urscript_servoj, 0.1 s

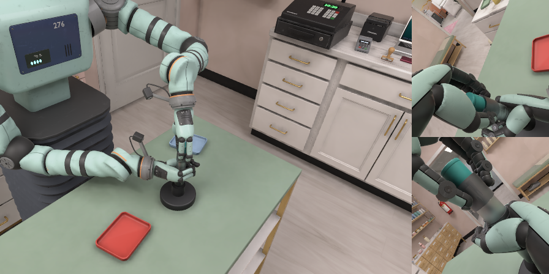R joints 22 -7 -22 81 -162 12 -112, 547 88 103, 34 94 0, 94 -34 0, 0, tips 19 52 93, 17 35 60, 4 33 58. L joints 67 37 -51 97 79 -86 58, 532 37 159, 0 0 -100, -83 56 1, 20, tips 13 -23 104, 20 -54 105, 5 -57 105. Torso joints 312. Base. Camera 887 -428 664, -42 68 -61, 80 59 10
servoj([0.3753, -0.1191, -0.3835, 1.4217, -2.8273, 0.2053, -1.9627]) # right
rq_move(255) # right
set_thumb([0.019, 0.052, 0.093]) # right
set_index([0.017, 0.035, 0.060]) # right
set_middle([0.004, 0.033, 0.058]) # right
servoj([1.1740, 0.6497, -0.8970, 1.6919, 1.3844, -1.5059, 1.0088]) # left
rq_move(192) # left
set_thumb([0.013, -0.023, 0.104]) # left
set_index([0.020, -0.054, 0.105]) # left
set_middle([0.005, -0.057, 0.105]) # left
set_torso([0.312])
set_base([0.000, 0.000, 0.0000])

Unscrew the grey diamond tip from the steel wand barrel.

servoj([0.3758, -0.1146, -0.3854, 1.4211, -2.8218, 0.2001, -1.9600]) # right
set_thumb([0.020, 0.061, 0.086]) # right
set_index([0.017, 0.035, 0.050]) # right
set_middle([0.004, 0.037, 0.054]) # right
servoj([1.2455, 0.5939, -0.9895, 1.7143, 1.3115, -1.8030, 1.6789]) # left
rq_move(239) # left
set_thumb([0.014, -0.041, 0.098]) # left
set_index([0.019, -0.045, 0.102]) # left
set_middle([0.005, -0.046, 0.101]) # left
set_base([0.000, 0.000, -0.0002])
